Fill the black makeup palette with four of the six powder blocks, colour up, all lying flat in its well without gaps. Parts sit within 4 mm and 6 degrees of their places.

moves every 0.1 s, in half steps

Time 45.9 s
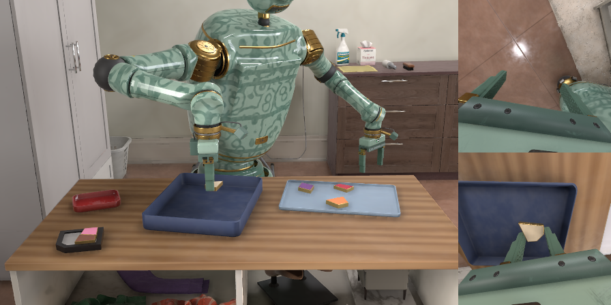C518 R483624560500600500500500400039e421558591 L635680742501600498425500434110e596590791

R398504456500490500500
R397504455500490500500
R398506456500492500500e465470549
R397506458500492500500e469476547
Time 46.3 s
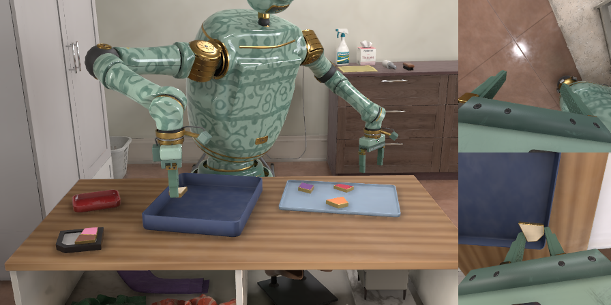C518 R460624552501600500506500400039e414551599 L636680742501600499425500434110e596590791

R396504457500492500500
R397504455500492500500
R397504455499492502500
R397504455499492502500
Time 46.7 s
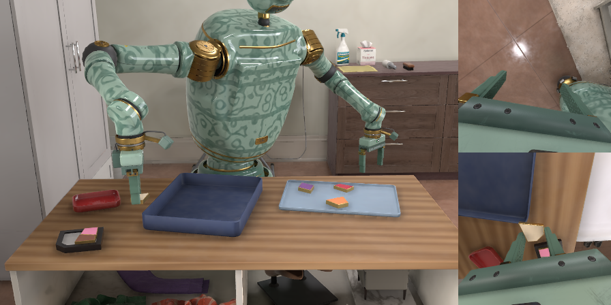C518 R438624543500600500512500401039e411549603 L636680742501600499425500434110e596590791

R397504455500492500500
R395506454500490500500e490498517
R396508452500490500500e494508506
R398514453500492500500
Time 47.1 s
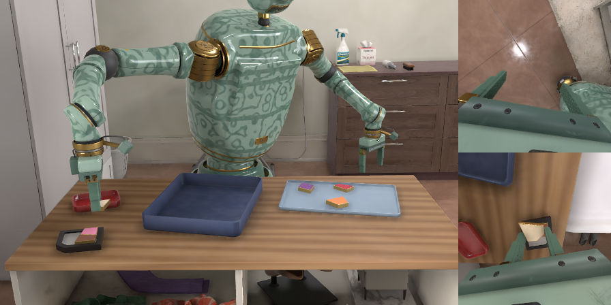C518 R416624535501600500519500402039e412552601 L635680742501600499425500434110e596590791

R405532457499492502500
R419552461499492502500
R445562471502492501500
R470562480502492501500
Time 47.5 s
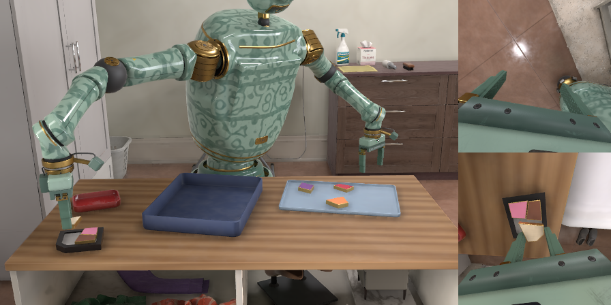C518 R402633529500600500525500403039e419559592 L636680741501600499425500434110e596590791

R485550489
R491534492502496501500
R493520492
hold
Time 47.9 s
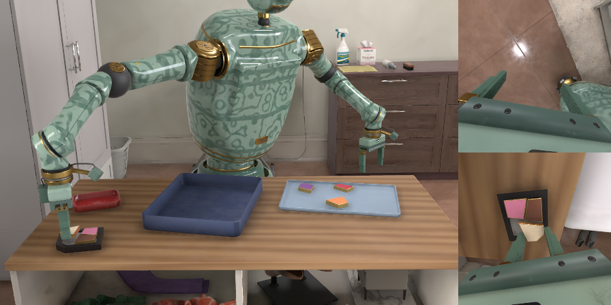C518 R401637529500600500528500404039e422562590 L636680742501600499425500434110e596590791

R495510493500500500500
hold
hold
hold
R493510492
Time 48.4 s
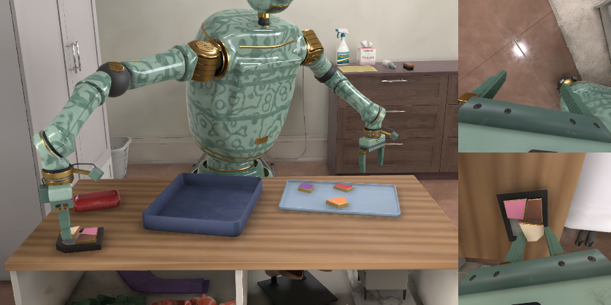C518 R401637529499600500528500404039e421562590 L636680742501600499425500434110e596590791

R491514492
R490518494
R490520494
R492520493
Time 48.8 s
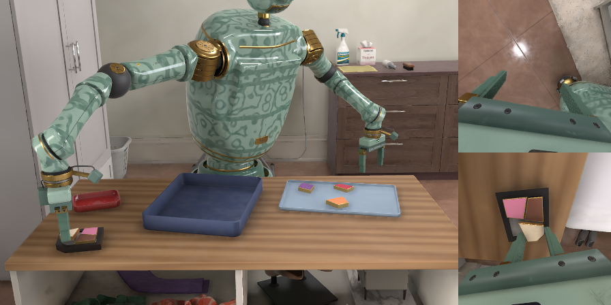C518 R401639529499600500528500404039e422562590 L636680742501600499425500434110e596590791

R495520493
R495516493
R495514493
R495516493
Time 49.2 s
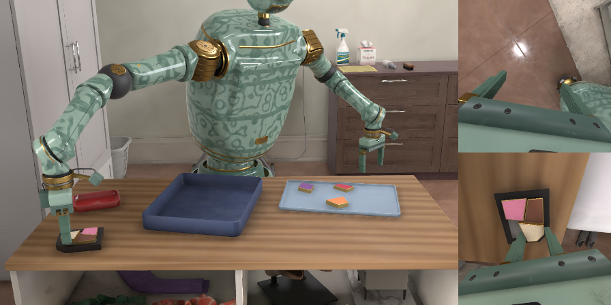C518 R401640529499600500528500404039e422563589 L636680742501600499425500434110e596590791

R493518492
R492516491
R492514491
hold
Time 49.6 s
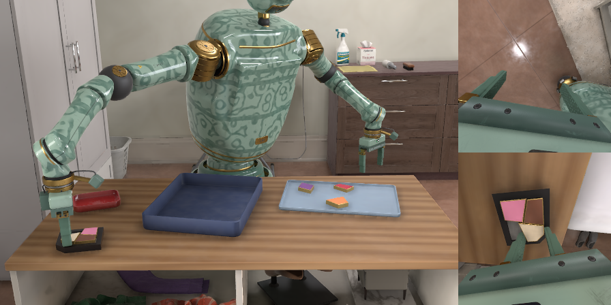C518 R401642529499600500528500404039e423564589 L636680742501600499425500434110e596590791

R493512492
R493512492
hold
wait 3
R492510491
